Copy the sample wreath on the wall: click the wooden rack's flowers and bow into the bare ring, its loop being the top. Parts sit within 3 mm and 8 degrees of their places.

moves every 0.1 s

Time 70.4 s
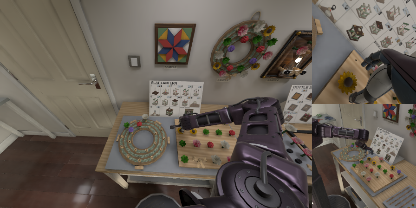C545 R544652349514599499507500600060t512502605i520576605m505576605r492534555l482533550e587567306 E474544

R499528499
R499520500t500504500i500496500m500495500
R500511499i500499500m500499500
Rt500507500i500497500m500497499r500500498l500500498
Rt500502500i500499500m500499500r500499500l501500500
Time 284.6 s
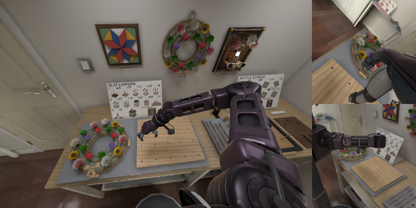C545 R492630318500600500402500481060t512503604i520575605m505576605r492533556l482533550e574559317 E474544

hold
hold
hold
hold
hold
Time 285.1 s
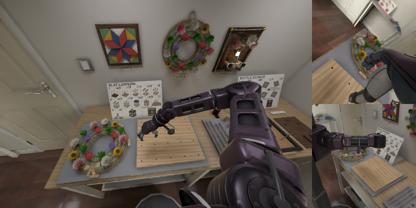C545 R492630318500600500402500481060t512503604i520575605m505576605r492533556l482533550e574559317 E474544

done
